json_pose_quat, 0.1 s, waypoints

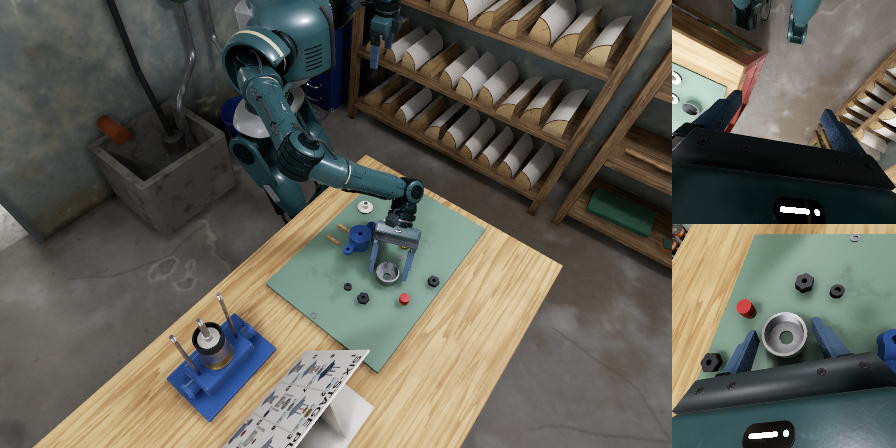R 517 -444 37, 10 -74 -67, -99 -14 0, 74. L 272 97 274, 0 0 -100, 0 100 0, 110. Base. Camera 599 -1000 937, -23 56 -79, 91 41 2
{"right": {"position": [0.517, -0.444, 0.037], "rotation": [0.267, 0.690, -0.599, 0.306], "gripper": 0.074}, "left": {"position": [0.272, 0.097, 0.274], "rotation": [0.000, 0.000, 1.000, -0.001], "gripper": 0.110}, "base": [0.000, 0.000, 0.000]}

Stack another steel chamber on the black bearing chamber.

{"right": {"position": [0.517, -0.444, 0.034], "rotation": [0.267, 0.692, -0.597, 0.305], "gripper": 0.029}, "left": {"position": [0.271, 0.098, 0.273], "rotation": [0.000, 0.000, 1.000, 0.000]}}
